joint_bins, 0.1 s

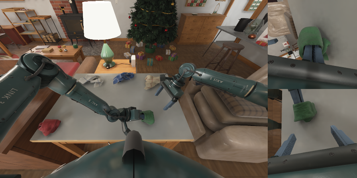R joints 71 48 -81 96 -81 74 -63, 454 -154 883, -12 41 -90, 96 28 0, 95. L joints 90 13 -142 102 -57 -23 -150, 397 -68 801, 21 -81 -54, 29 58 -76, 4. Torso joints 390. Base. Head 0 45. Camera 111 0 1320, 71 0 -71, 0 -100 0

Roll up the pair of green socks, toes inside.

125 128 127 129 126 124 129 221 126 130 130 125 123 131 131 11 128 128 128 128 128 128
